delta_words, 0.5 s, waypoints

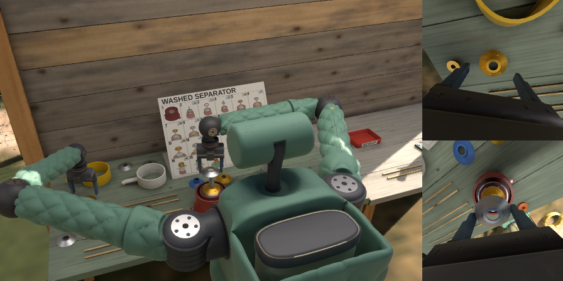R -20 995 1328, 0 100 0, 100 0 2, 76. L -592 1140 1374, 0 100 0, 100 0 -7, 97. Base. Camera 1199, -1 54 84, 100 2 0

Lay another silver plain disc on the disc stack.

R down 12 tipaway 0 close 11 L right 0 B500500500
